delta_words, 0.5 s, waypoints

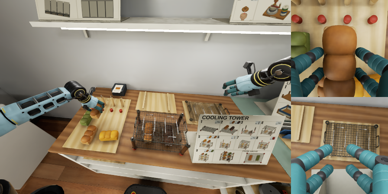R 434 325 383, 2 85 53, 100 -1 -3, 20, tips 18 -18 131, 19 18 131, -19 18 131, -19 -18 131. L -319 502 409, 3 96 28, 99 0 -11, 46, tips 19 31 131, 19 -31 131, -19 -31 131, -19 31 131. Base. Head 6 44. Camera 1514, 0 70 72, 100 0 0

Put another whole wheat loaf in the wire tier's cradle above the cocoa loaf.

R right 1 close 1t500500500i500500500m500500500r500500500 L right 163 up 57 near 42 tipaway 0 close 15t500498500i500504500m500504499r500496499 B500500500 E500500
